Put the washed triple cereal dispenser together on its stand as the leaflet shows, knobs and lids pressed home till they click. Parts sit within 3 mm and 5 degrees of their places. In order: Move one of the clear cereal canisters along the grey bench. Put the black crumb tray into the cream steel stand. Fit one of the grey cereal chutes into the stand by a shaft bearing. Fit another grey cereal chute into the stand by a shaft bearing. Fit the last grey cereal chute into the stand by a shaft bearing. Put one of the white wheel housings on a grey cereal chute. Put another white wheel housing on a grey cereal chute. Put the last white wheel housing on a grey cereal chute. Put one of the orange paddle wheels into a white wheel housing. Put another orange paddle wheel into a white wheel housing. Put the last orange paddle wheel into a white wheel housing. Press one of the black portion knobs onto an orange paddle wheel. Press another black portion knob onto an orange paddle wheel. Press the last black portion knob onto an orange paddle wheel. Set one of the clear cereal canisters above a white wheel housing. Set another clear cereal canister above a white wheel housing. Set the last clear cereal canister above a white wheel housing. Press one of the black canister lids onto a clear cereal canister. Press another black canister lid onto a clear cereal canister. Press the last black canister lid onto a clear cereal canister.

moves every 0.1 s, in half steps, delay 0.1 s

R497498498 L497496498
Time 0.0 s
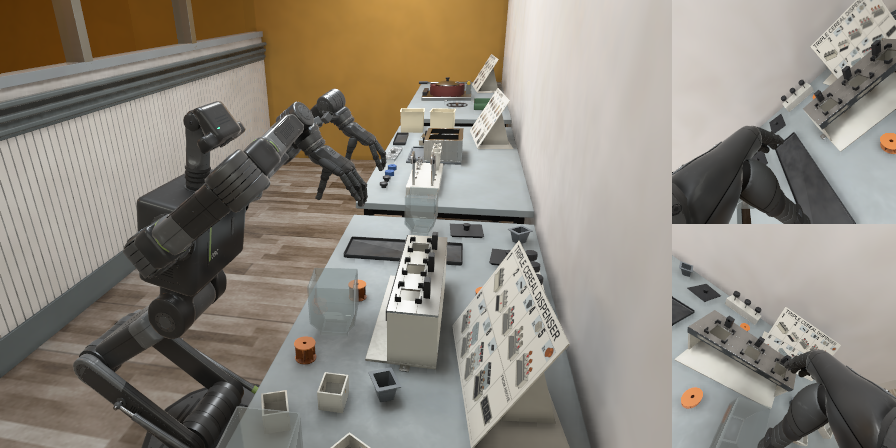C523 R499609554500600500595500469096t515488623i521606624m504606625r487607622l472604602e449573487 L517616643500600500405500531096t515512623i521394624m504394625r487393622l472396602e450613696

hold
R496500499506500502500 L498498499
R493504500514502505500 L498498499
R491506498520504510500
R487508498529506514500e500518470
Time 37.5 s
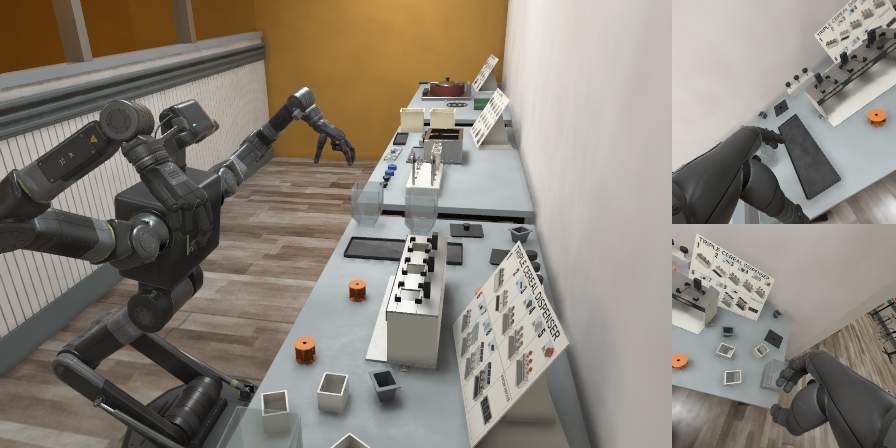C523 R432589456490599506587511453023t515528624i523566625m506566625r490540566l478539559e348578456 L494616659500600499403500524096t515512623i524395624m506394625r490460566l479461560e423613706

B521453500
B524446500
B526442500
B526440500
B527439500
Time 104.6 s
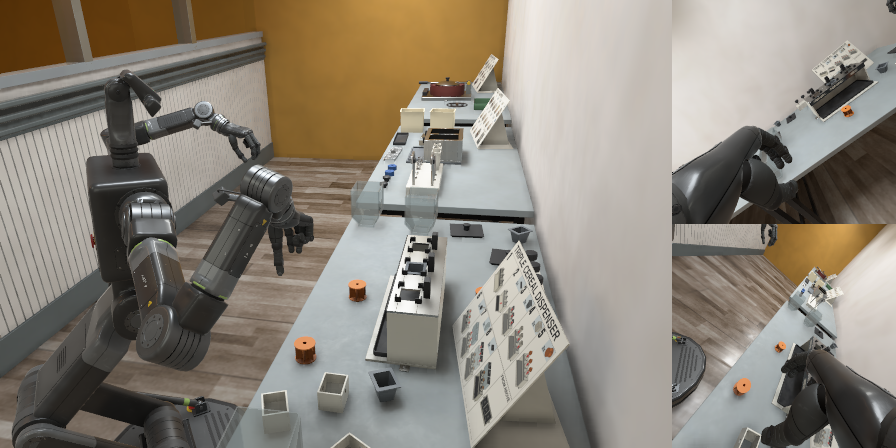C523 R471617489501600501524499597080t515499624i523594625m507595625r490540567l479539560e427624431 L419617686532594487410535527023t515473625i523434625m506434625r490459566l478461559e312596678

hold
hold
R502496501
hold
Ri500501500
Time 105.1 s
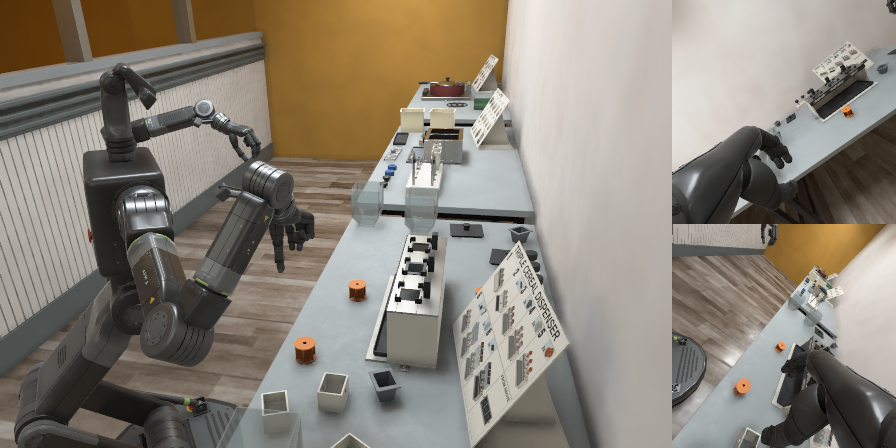C523 R471616490501600501524499597080t515499624i523594625m507595625r490540567l479539560e428623432 L419616686532594486410534526023t515473625i523434625m506434625r490459566l478461559e312594678

R508508499500498500500
R521520495500496500500
R540542490500490500500
R555560486500486500500
R566574481500482500500
R569578481500480500500
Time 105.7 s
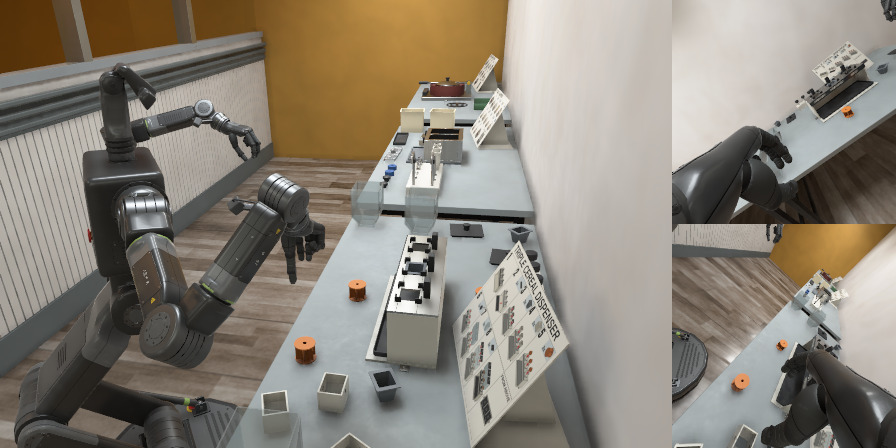C523 R478624488500600501518499598080t515499624i523595625m507595625r490540567l479539560e427625433 L419616686532594487410534526023t515473625i523434625m506434625r490459566l478461559e312593678

R570578482500480500500
R572578483501480498500
R569574484501482498500
R566572484501482498500
R562566483500484497500
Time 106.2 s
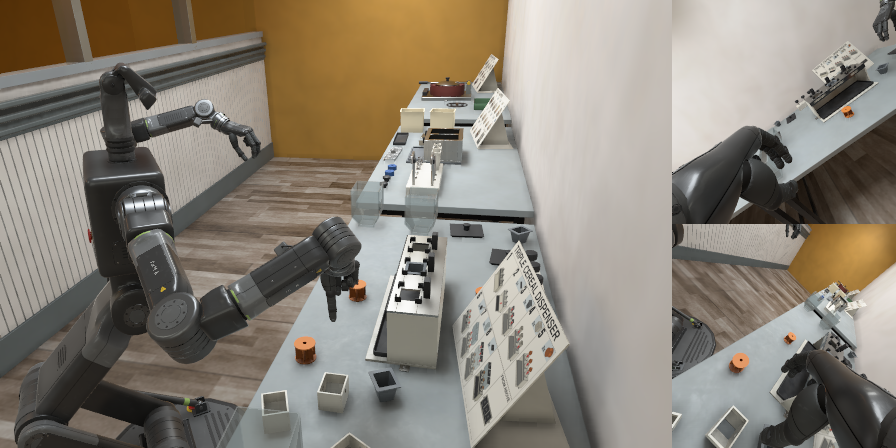C523 R495644483499600501501499600080t515499624i523595625m507595625r490540567l479539560e432619433 L419616686532594487410534526023t515473625i523434625m506434625r490459566l478461559e312593678

R562564483500484497500
R562568483501484498500
R565572486501482498500
R562578486498482499500
R553582489498486499500
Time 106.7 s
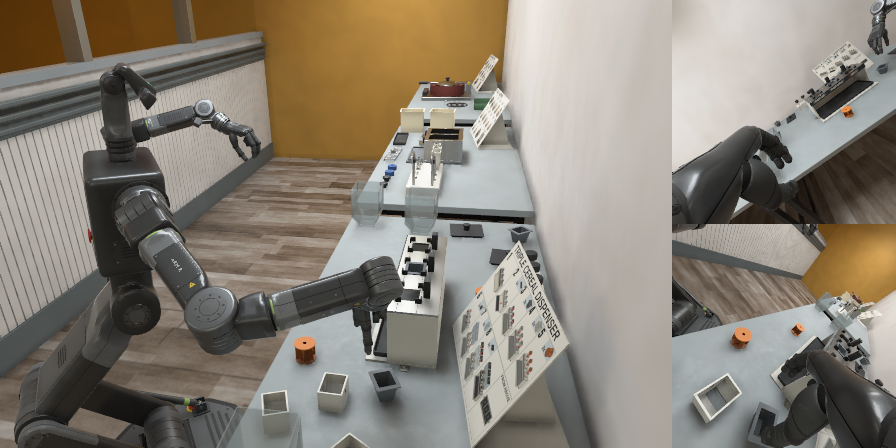C523 R513664479500600502484498599080t515499624i523595625m507595625r490540567l479539560e448626447 L419616686532594487410534526023t515473625i523434625m506434625r490459566l478461559e312593678

R536578492498490499500
R518560496
R507540498498498499500
R501518498
hold
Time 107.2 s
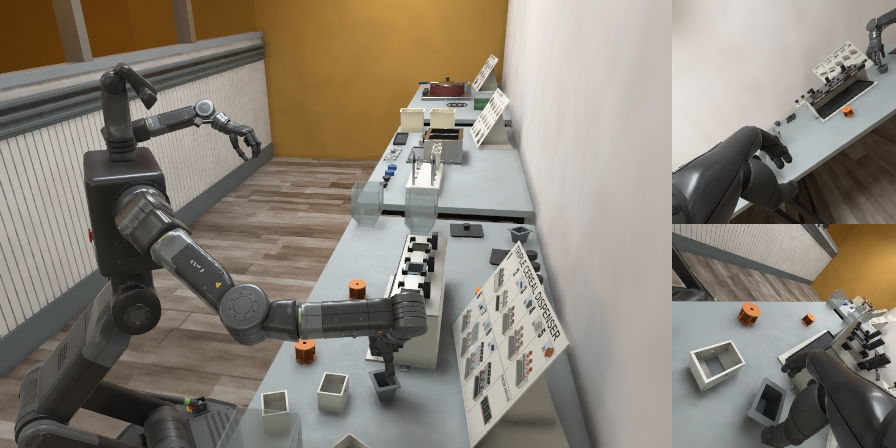C523 R520679477499600502478498598080t515499624i523595625m507595625r490540567l479539560e453630456 L420616686532594487410534526023t515473625i523434625m506434625r490459566l478461559e312593678

hold
hold
hold
R503504502
R505514506500498500500
R505528506
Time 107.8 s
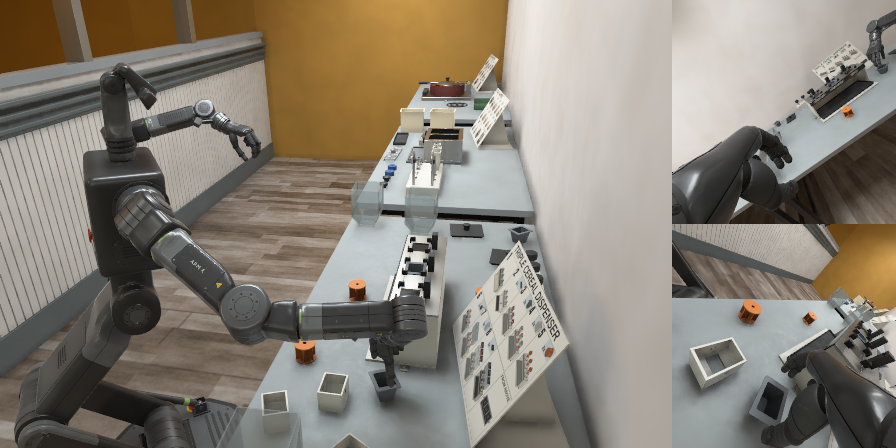C523 R520681478500600501478499597080t515499624i523595625m507595625r490540567l479539560e454630457 L419616686532594487410534526023t515473625i523434625m506434625r490459566l478461559e312593678

R502536504500498500500
R500534500
R500524500
R500512500
hold
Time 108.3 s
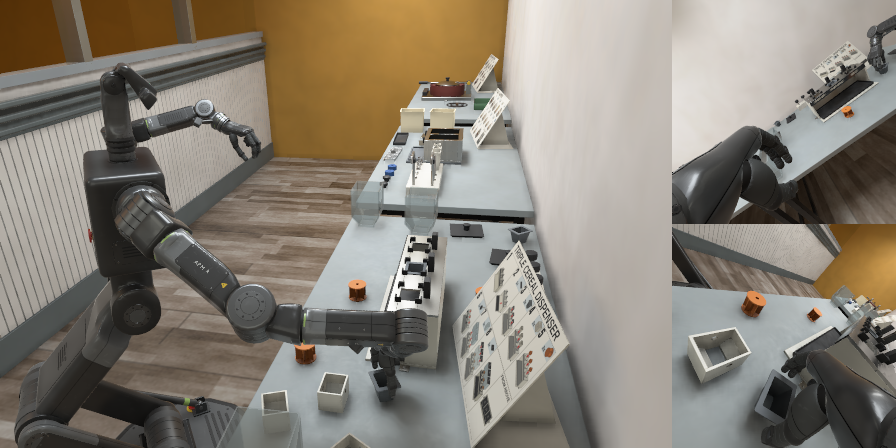C523 R521689478500600501477499597080t515499624i523595625m507595625r490540567l479539560e455632460 L420616686532594486410534526023t515473625i523434625m506434625r490459566l478461559e312593678

L500498500
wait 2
Rt500505500i500495500m500495500
hold
Rt500505500i500495500m500495500
Rt500505500i500495500m500495500
Rt500505500i500495500m500495500
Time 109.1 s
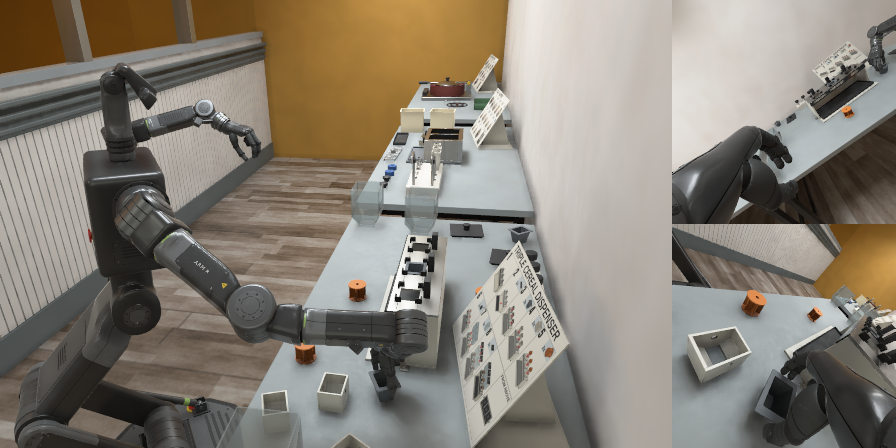C523 R521689478500600501477499597070t515504624i523589625m506589625r490540567l479539560e455632460 L420616686532594486410534526023t515473625i523434625m506434625r490459566l478461559e312594678

Rt500505500i500495500m500495500
Rt500501500i501500500m500499500
Rt500506500i500498500m500498499r500500498l500500499
Rt500508500m500497499r500500497l500500497
Ri500496500
Rt500508500m500496500r500500497l501500497
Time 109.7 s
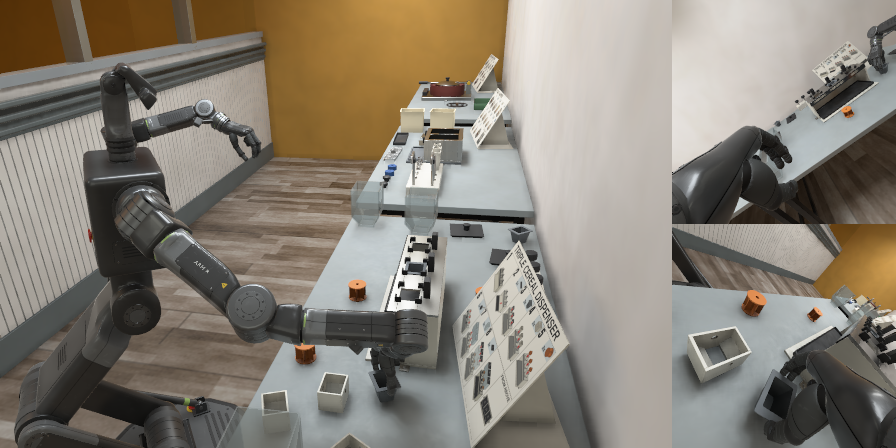C523 R521689478500600501477499597065t515507624i524587625m506587625r490540564l479539558e455632460 L420616686532594486410534526023t515473625i523434625m506434625r490459566l478461559e312594678

Rr500500497
Rl501501498
Ri499496500r500500497l500500498
hold
R500496500t501508500r499501497l500501498
R500482500
R499462502
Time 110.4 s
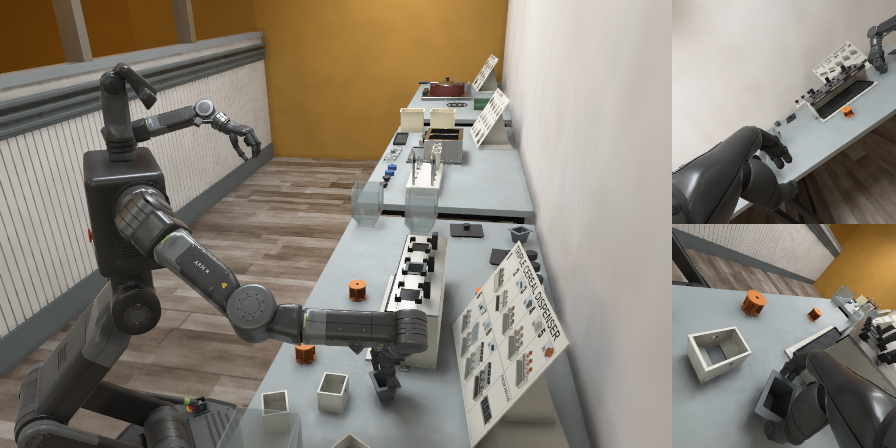C523 R521688478500600501477499597064t515507624i523586625m507586625r490541559l479540553e455632460 L420616686532594486410534526023t515473625i523434625m506434625r490459566l478461559e312594678

R501430506
R503404510500504500500r500501499l500501499
R509388519500508500500
R513388529500510500500
R518390540502512501500
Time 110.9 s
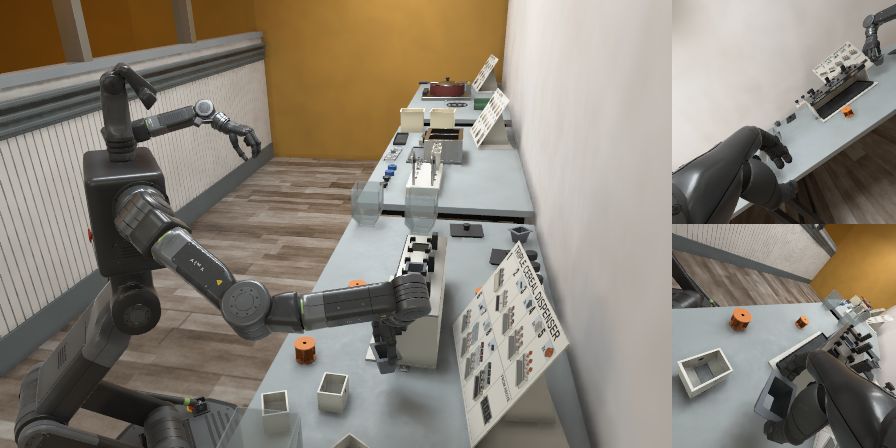C523 R522668481500600501480499598064t515507624i523586625m507586625r490542557l478541552e455628456 L420616686532594487410534526023t515473625i523434625m506434625r490459566l478461559e312594678

R520394547502514501500e522464511
R525404561500518500500e526470522
R529414571500522500500e529476531
R536438586500526500500
R542458595500530500500
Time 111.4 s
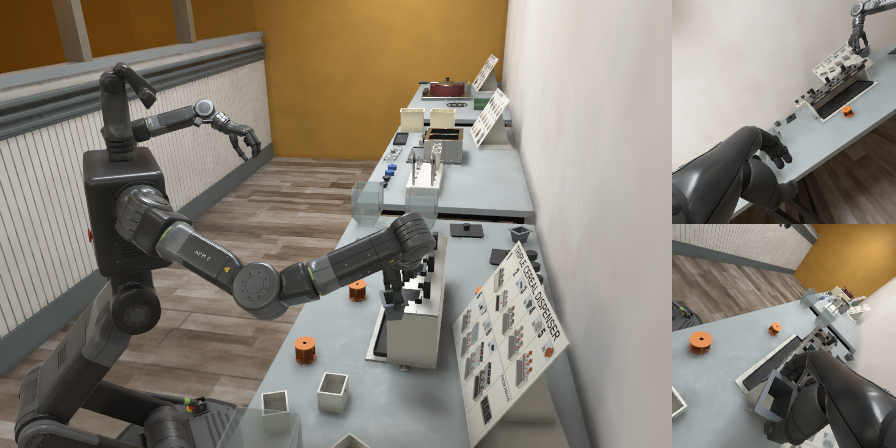C523 R528644496500600501496499600064t515507624i523586625m507586625r490542557l478542552e461620461 L420616686532594487410534526023t515473625i523434625m506434625r490459566l478461559e312593678

R546482603500534500500
R544502602501532498500
R536532583501526498500
R527556562501520498500
R515562531
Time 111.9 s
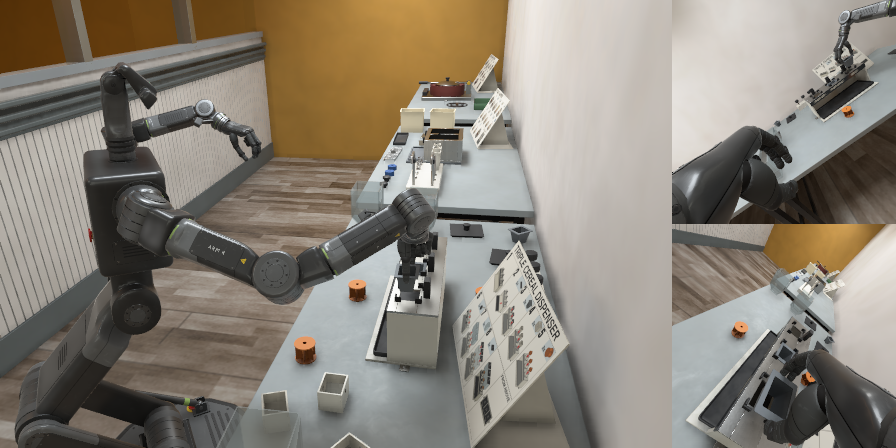C523 R538644520500600501521499598064t515507624i523586625m507586625r490542557l478542552e467621474 L420616687532594486410534526023t515473625i523434625m506434625r490459566l478461559e312593678

R504548508501504498500
R500526497
hold
hold
R498498499
hold
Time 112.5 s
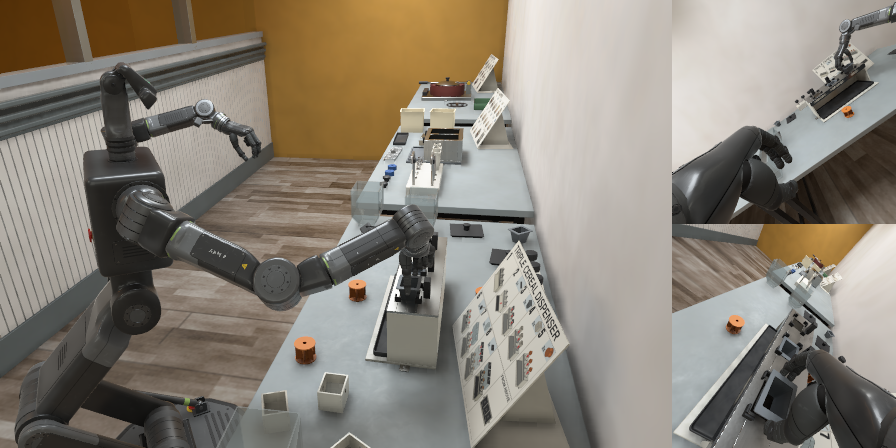C523 R540653523500600502524498597064t515507624i523586625m507586625r490542557l478542552e466626476 L420616687532594486410534526023t515473625i523434625m506434625r490459566l478461559e312593678

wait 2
R501500498
R501502498
R502502501498500499500
R500504500
R500506500
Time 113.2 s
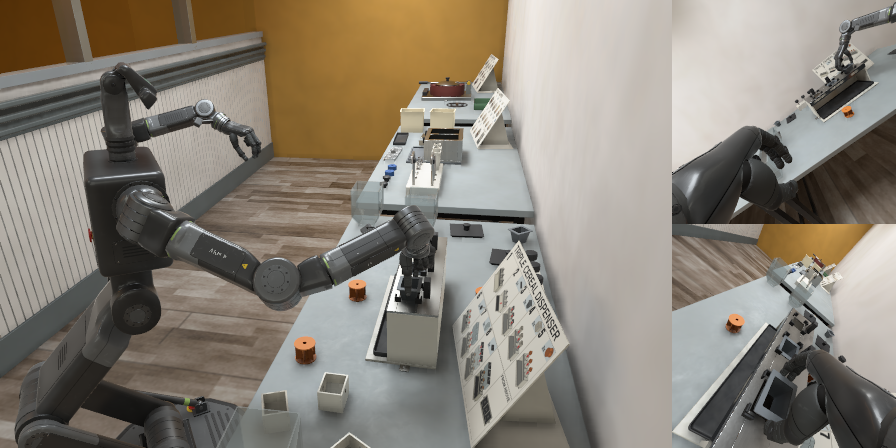C523 R540653523501600501524499597064t515507624i523586625m507586625r490542557l478542552e466626476 L420616687532594486410534526023t515473625i523434625m506434625r490459566l478461559e312593678

R498508499
R498510499
R498514499
R498516499
R498516499
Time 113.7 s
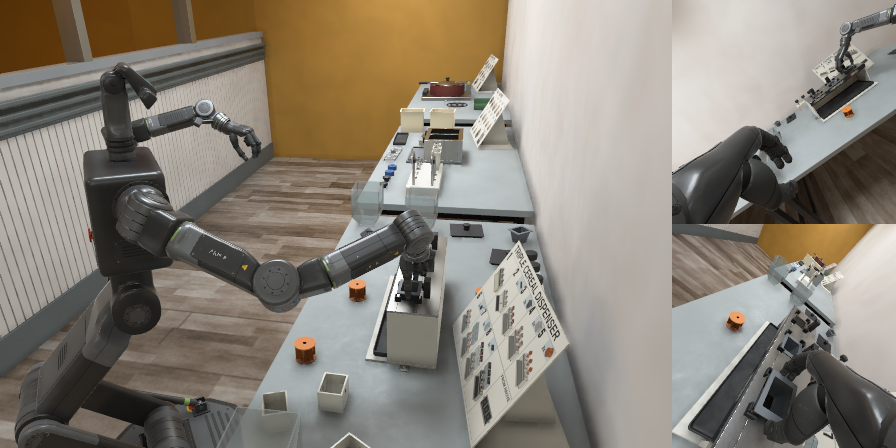C523 R540657523501600501524499597064t515507624i523586625m507586625r490542557l478542552e466627476 L420616687532594486410534526023t515473625i523434625m506434625r490459566l478461559e312593678

R500512497
R501510498
hold
hold
R500504497
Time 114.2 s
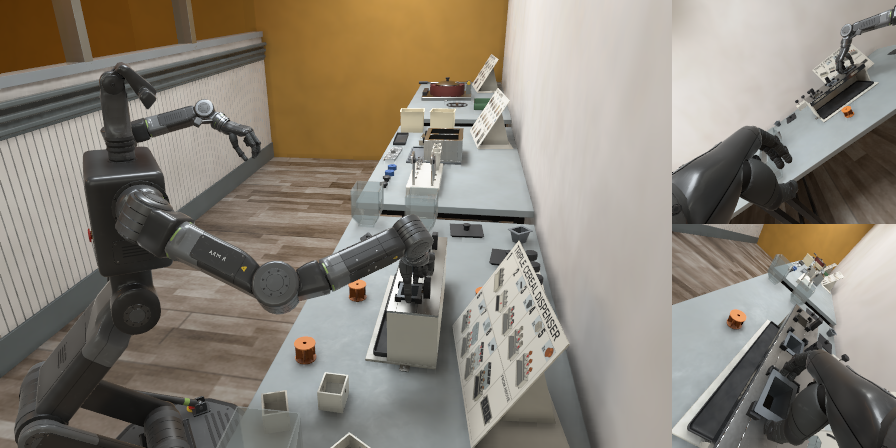C523 R540659523501600501524499597064t515507624i523586625m507586625r490542557l478542552e466628476 L419616687532594486410534526023t515473625i523434625m506434625r490459566l478461559e312593678

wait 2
Rt499506500i500497500m500497500
Rt500502500i500499500m500499500
Rt500499500i500501500m500501500
Rt500499500i500501500m500501500
Rt500498500i500502500m500502500
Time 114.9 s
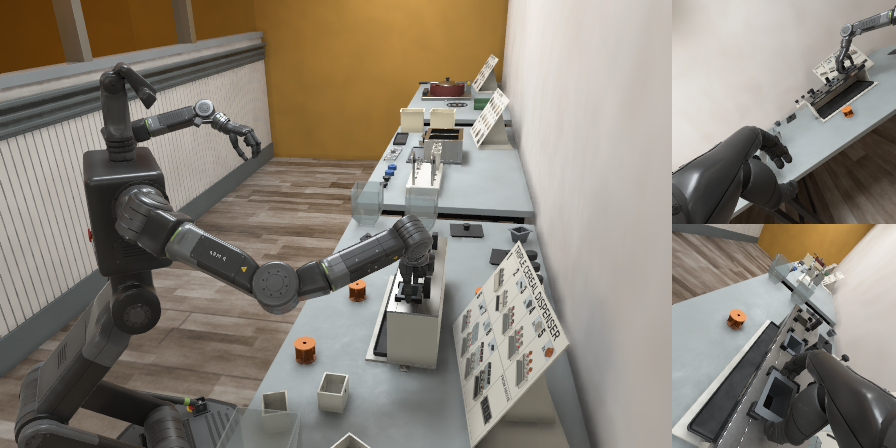C523 R540659523502600501524499597066t515506624i523587625m507587625r490542557l478542552e466628476 L419616687532594486410534526023t515473625i523434625m506434625r490459566l478461559e312593678

Rt500498500i500503500m500503500
Rt500495500i500506500m500506500r500500501l500499501
Rt500495500m500506500r500499502l501498503
Rt500496500i500504500r500499508l501498503
Rr500499508l500499505
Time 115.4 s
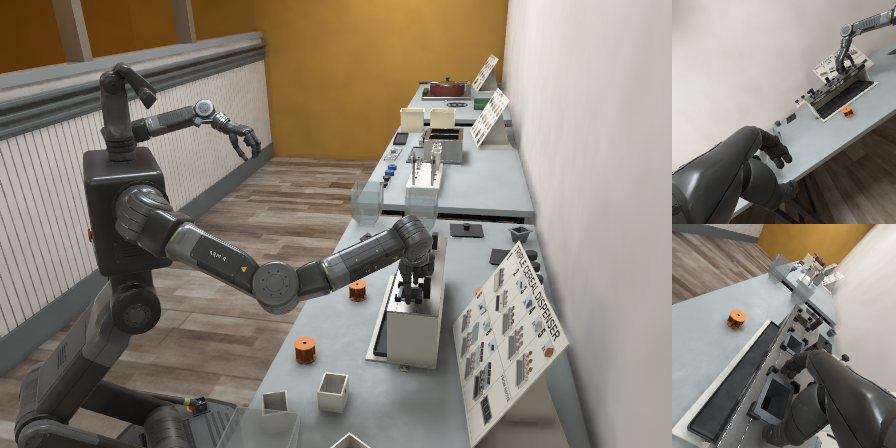C523 R540659523502600501524499597077t515501624i523593625m507593625r490541558l478540553e466628476 L419616687532594486410534526023t515473625i523434625m506434625r490459566l478461559e312593678

Rr500499507
Rr500500506l500500503
Rr500501506
Rl501500502
hold
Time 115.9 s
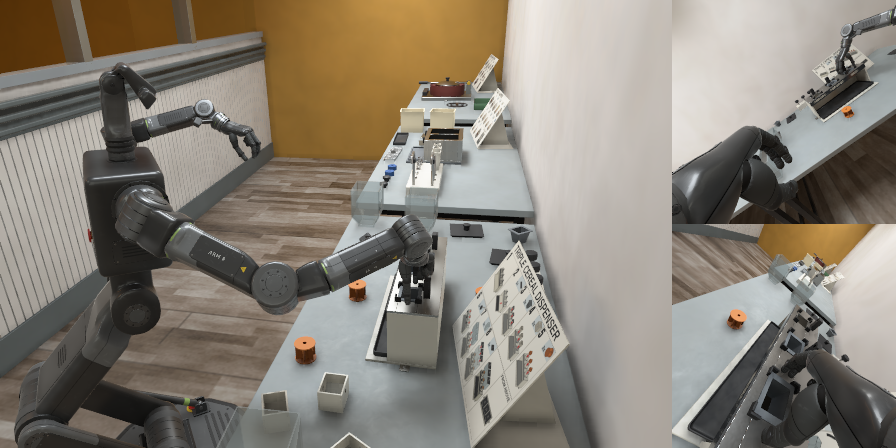C523 R540659523502600501524498597080t515499624i524595625m507595625r490540568l478539558e465628476 L419616687532594486410534526023t515473625i523434625m506434625r490459566l478461559e312593678

hold
R502488497
R502468497
R498434496r499500500
R486412492r500500498
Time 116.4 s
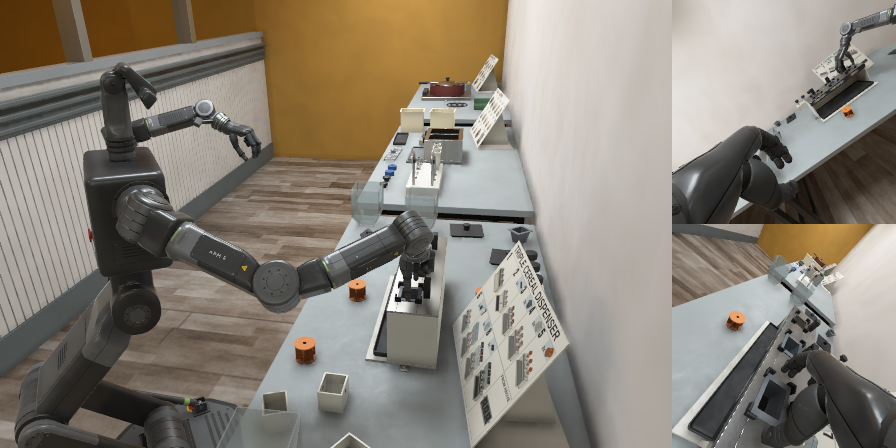C523 R540655523501600501524499597080t515499624i524595625m507595625r490541570l479539560e466627476 L420616687532594486410534526023t515473625i523434625m506434625r490459566l478461559e312593678

R454420478
R421446462r500500498e463504423
R402474450r500500498e442512403
R396486449r500500498
R398490450
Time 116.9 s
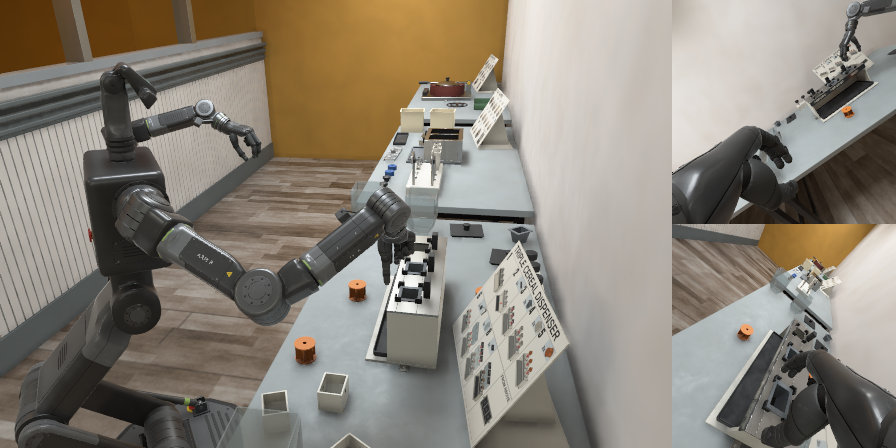C523 R522640514502600501525499597080t515499624i523595625m507595625r490541567l479539560e457625458 L420616686532594486410534526023t515473625i523434625m506434625r490459566l478461559e312593678

R403492453
R424494464
R448496476500498503500
R476498489
hold
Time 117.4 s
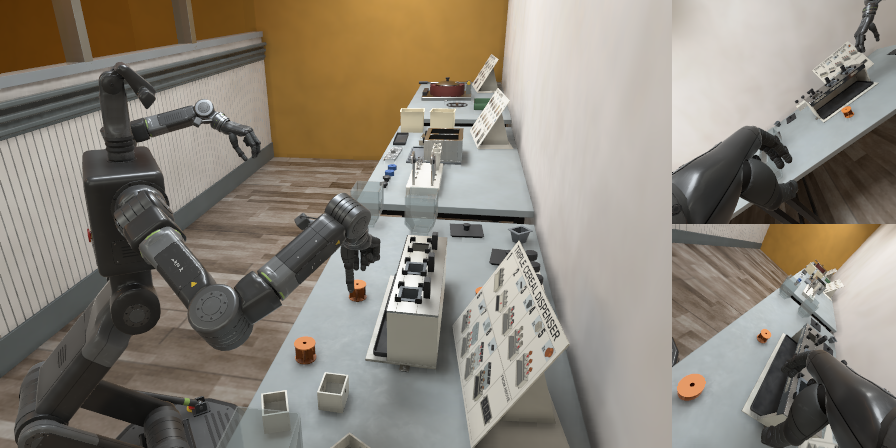C523 R505639506501600501524499597080t515499624i523595625m507595625r490541567l479539560e444622442 L419616686532594486410534526023t515473625i523434625m506434625r490459566l478461559e312593678

hold
hold
hold
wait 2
B501502496
B503505490
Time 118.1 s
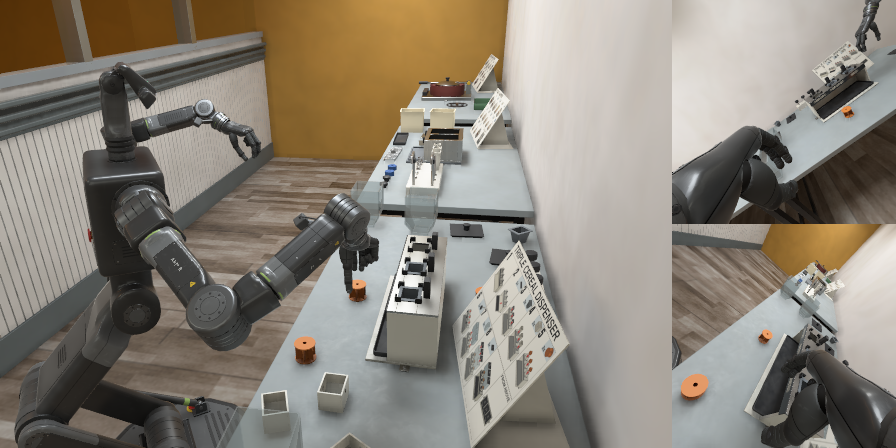C523 R505639506501600501524499597080t515499624i523595625m507595625r490541567l479539560e444622442 L419616686532594486410534526023t515473625i523434625m506434625r490459566l478461559e312593678

B506508482
B509512474
B511515467
B513519460
R500498503 B516522454
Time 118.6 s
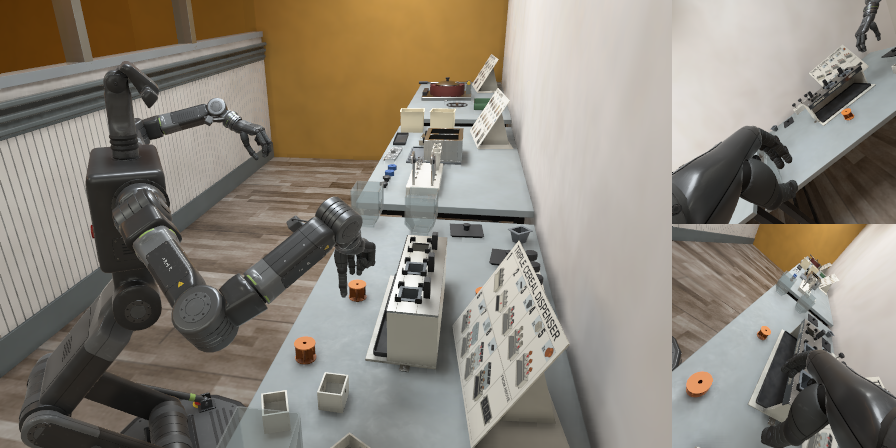C523 R502639501501600501531499595080t515499624i523595625m507595625r490541567l479539560e437622443 L431616687531594484412534533023t515473625i523434625m506434625r490459566l478461559e323593687

B518524447
B520526441
B522529436
B524531432
B526533427
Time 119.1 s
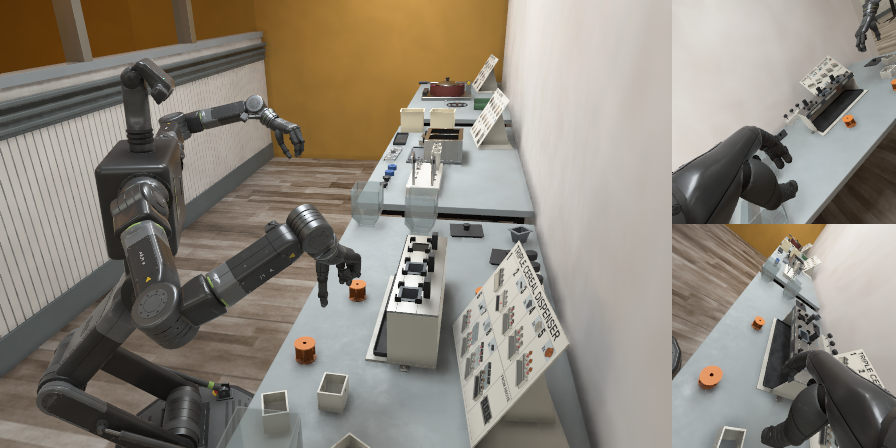C523 R494639490501600501550499587080t515499624i523595625m507595625r490541567l479539560e417622446 L462616687527594478421534551023t515473625i523434625m506434625r490459566l478461559e356593709

B527534424
B528535421
B529537418
B530538415
B529537416
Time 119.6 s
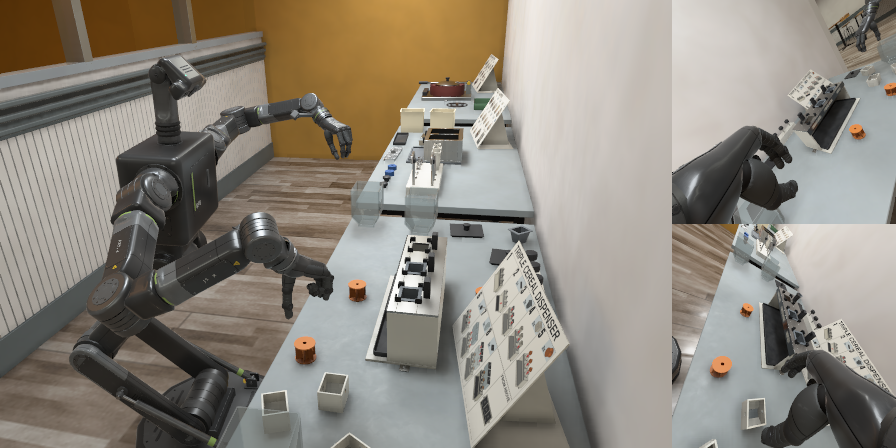C523 R478639478501600501573499569080t515499624i523595625m507595625r490541567l479539560e392622458 L504616676519594471439534571023t515473625i523434625m506434625r490459566l478461559e409593727

B530537415
B530537416
B530538416
B528536420
B528535421
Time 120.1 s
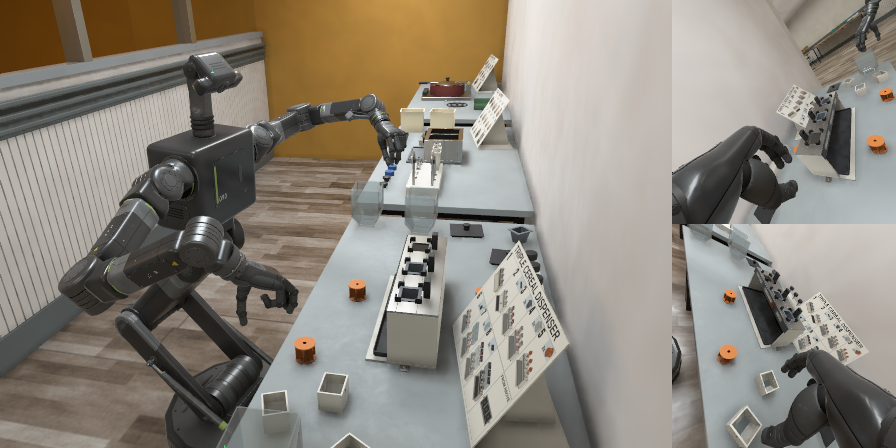C523 R456639470501600500592499540080t515499624i523595625m507595625r490541567l479539560e366622482 L548616647508594467467534588023t515473625i523434625m506434625r490459566l478461559e481593727

B526533426
B525532429
B523530434
B521528438
B519525444
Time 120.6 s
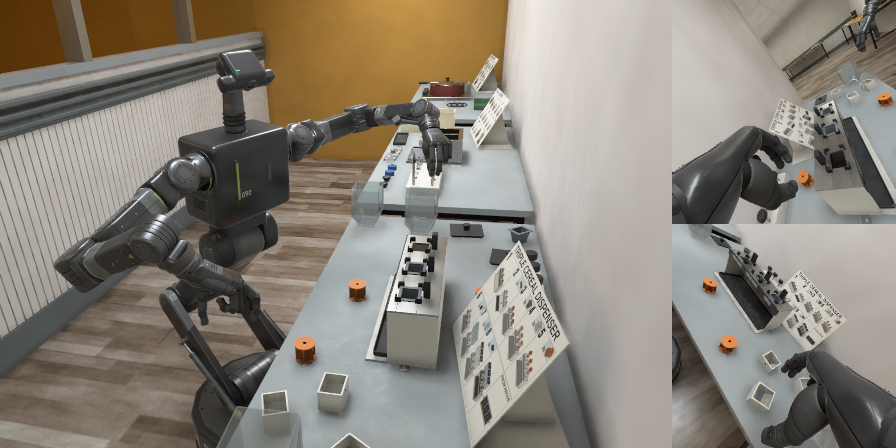C523 R439639469501600500599499516080t515499624i523595625m507595625r490541567l479539560e356622500 L571616619500594466489534593023t515473625i523434625m506434625r490459566l478461559e521593714

B517523450
B514520457
B512517462
B510513470
B508510478
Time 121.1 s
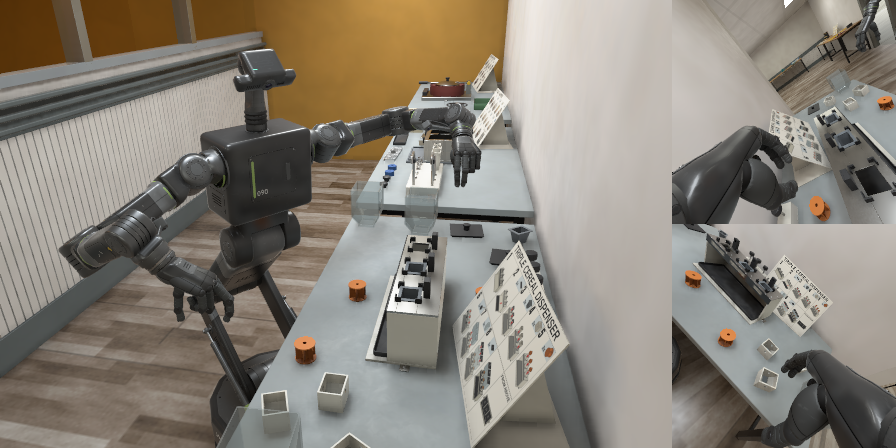C523 R427639471501600500600499498080t515499624i523595625m507595625r490541567l479539560e351622517 L584617594494594466506534594023t515473625i523434625m506434625r490459566l478461559e551593698

B505507486
B502504493
hold
hold
hold
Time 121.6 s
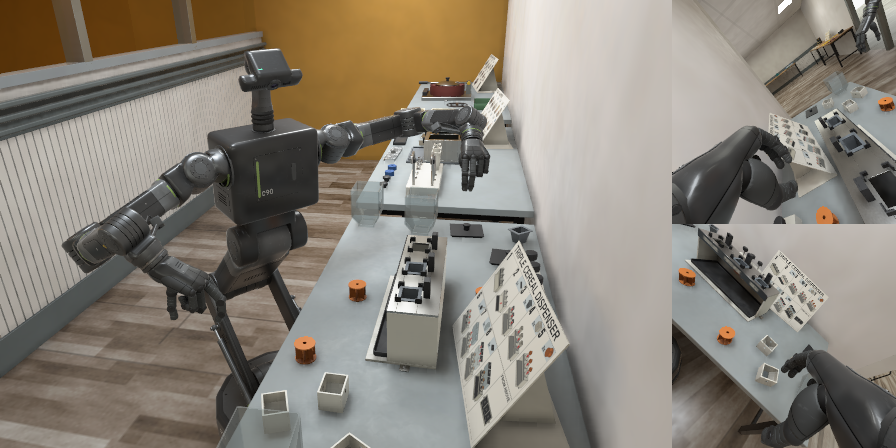C523 R423639472501600500600499493080t515499624i523595625m507595625r490541567l479539560e350622521 L587616588492594467510534593023t515473625i523434625m506434625r490459566l478461559e559593692

hold
hold
L512504507502494501500t500503500i500496500m500496500
L525510516502486501500t500509500i500491500m500490500
L547522530503476502500t500514500i500486500m500486500
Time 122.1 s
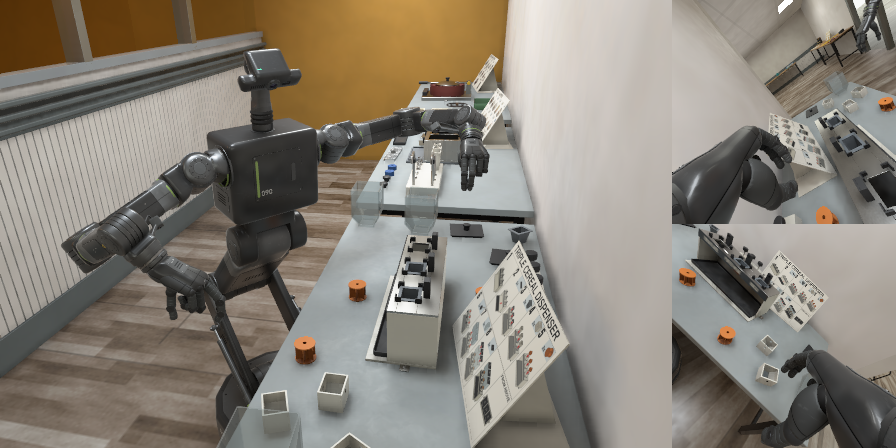C523 R423639472501600500600499493080t515499624i523595625m507595625r490541567l479539560e350622521 L587617588492594467509534594024t515473625i523433625m506434625r490459566l478461559e559593693

L565530540504468505500t500517500i500484500m500483500
L576534546505462506500t500518500i500483500m500483500
L579536548505458506500t500515500i500485500m500485500
L579536548506458505500
L577536547506460505500
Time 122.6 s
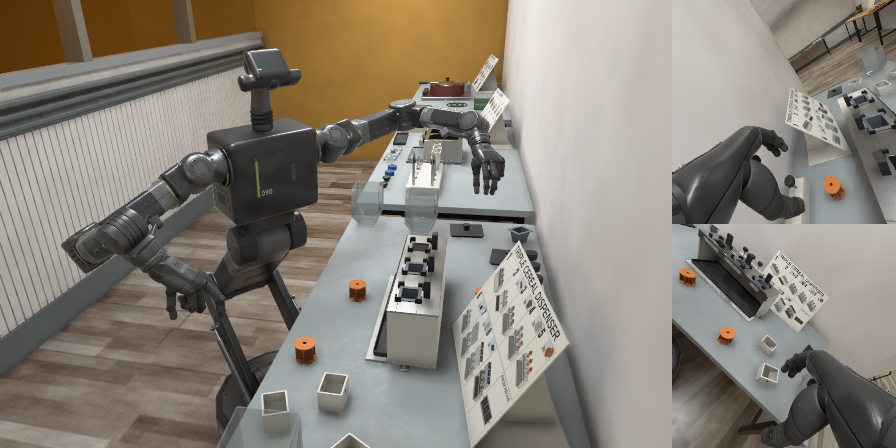C523 R423639472501600500600499493080t515499624i523595625m507595625r490541567l479539560e350622521 L603624598497595469481530593072t515497625i524409626m506409625r490459566l478461559e555587697

L578536545506460505500
L578536545506458505500
L577536547506458505500
L572536548506460505500
L568536550506460505500
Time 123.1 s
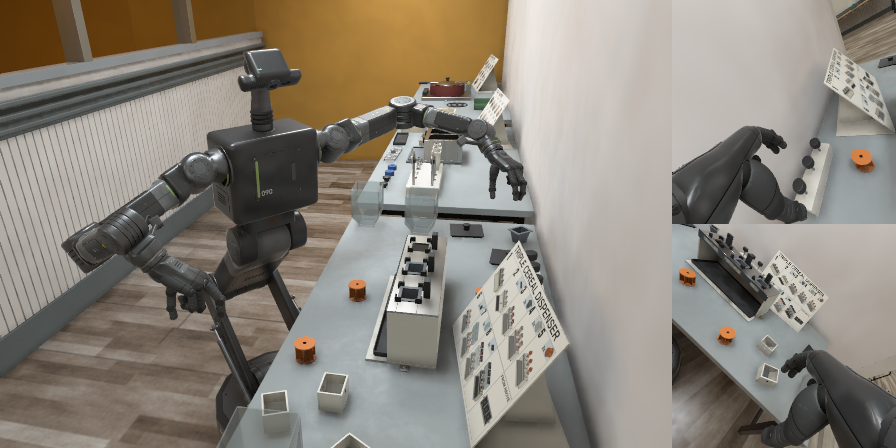C523 R423639472501600500600499493080t515499624i523595625m507595625r490541567l479539560e350622521 L625635612503597474444523580081t515501625i524405626m506405625r490459566l478461559e555586696

L564536552506458505500
L558536553506458505500
L551536552506460505500
L547536554506460505500
L541536555506460505500
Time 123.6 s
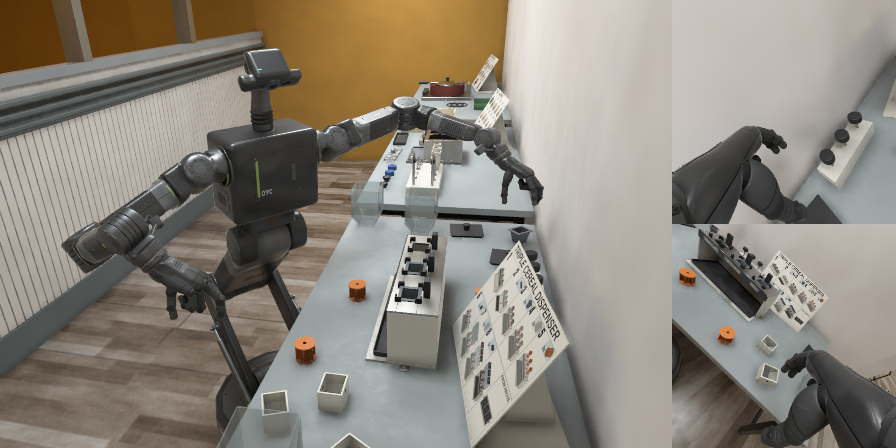C523 R423639472501600500600499493080t515499624i523595625m507595625r490541567l479539560e350622521 L639644624506598480421517559081t515501625i524405626m506405625r490459566l478461559e557586695

L537536557506458505500
L533534559506458505500
L529536559506458505500
L526536559506460505500
L522536561506460505500
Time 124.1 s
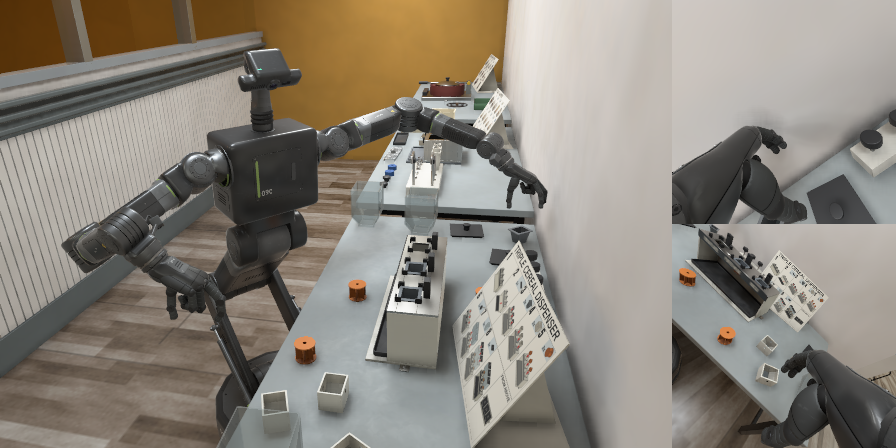C523 R423639472501600500600499493080t515499624i523595625m507595625r490541567l479539560e350622521 L648653640507599488404510528081t515501625i524405626m506405625r490459566l478461559e558587693

L521534563506460505500
L519536561506458505500
L519536561506458505500
L519536561506458505500
L519538561506460505500
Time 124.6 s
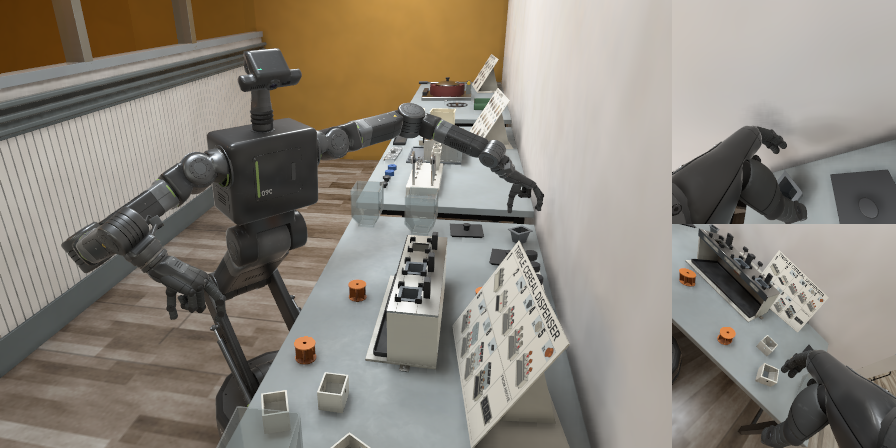C523 R423639472501600500600499493080t515499624i523595625m507595625r490541567l479539560e350622521 L654663656505600495400505492081t515501625i524405626m506405625r490459566l478461559e560593691

L518550556506462505500
L516562549506466505500
L510560530505480504500
L505548514502492501500
L500526503
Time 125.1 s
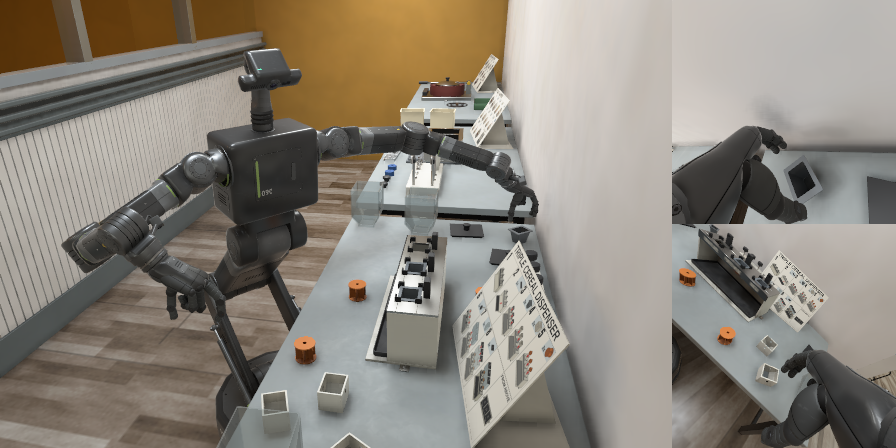C523 R423639472501600500600499493080t515499624i523595625m507595625r490541567l479539560e350622521 L658677669501600500407501463081t515501625i524405626m506405625r490459566l478461559e562608686

hold
hold
hold
hold
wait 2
L498496499
